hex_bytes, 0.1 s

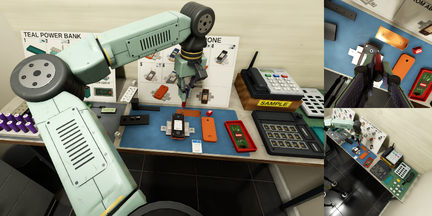R 85 372 440, 0 100 0, 94 0 33, 13. Base. Head 4 45. Camera 1320, 0 71 70, 100 0 0

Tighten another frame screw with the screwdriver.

7FC7FE8007F87FD554FFF800800800800800
